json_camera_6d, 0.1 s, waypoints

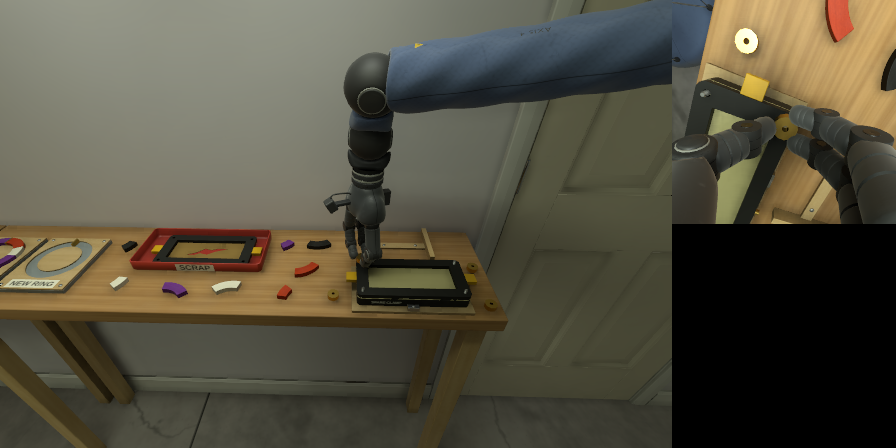R 58 66 714, -1 82 57, -29 -55 78, 11, tips 0 -19 177, 15 14 178, -15 14 178. Base. Head 2 35. Camera 1414, 0 -82 -58
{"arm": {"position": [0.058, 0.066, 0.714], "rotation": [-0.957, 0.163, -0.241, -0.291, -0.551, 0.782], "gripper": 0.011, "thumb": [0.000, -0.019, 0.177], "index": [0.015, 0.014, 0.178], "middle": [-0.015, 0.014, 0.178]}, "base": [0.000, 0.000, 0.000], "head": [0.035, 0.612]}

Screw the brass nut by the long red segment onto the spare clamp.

{"arm": {"position": [0.058, 0.064, 0.715], "rotation": [-0.951, 0.174, -0.256, -0.309, -0.550, 0.776], "gripper": 0.000, "thumb": [0.000, -0.019, 0.177], "index": [0.015, 0.014, 0.178], "middle": [-0.015, 0.014, 0.178]}, "base": [0.000, 0.000, 0.000], "head": [0.017, 0.627]}
